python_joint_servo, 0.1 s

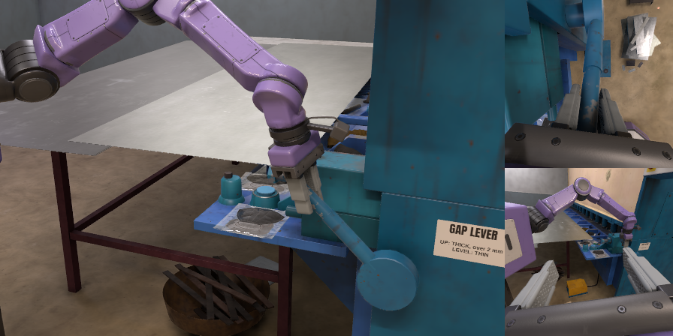R joints 135 35 37 92 65 -93 83, 465 -46 1159, -37 93 -7, 89 38 26, 94. L joints 145 45 -11 74 116 62 -3, 497 641 917, 6 27 -96, 46 -86 -21, 27. Torso joints 693. Camera 1296 137 1325, -84 41 -34, 44 90 0
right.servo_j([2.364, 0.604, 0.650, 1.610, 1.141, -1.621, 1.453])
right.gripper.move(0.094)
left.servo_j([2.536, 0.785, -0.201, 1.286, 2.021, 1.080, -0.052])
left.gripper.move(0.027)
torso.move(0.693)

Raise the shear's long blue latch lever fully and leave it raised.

right.servo_j([2.365, 0.602, 0.650, 1.611, 1.141, -1.618, 1.451])
left.servo_j([2.423, 0.803, -0.105, 1.058, 2.072, 1.251, -0.270])
left.gripper.move(0.000)
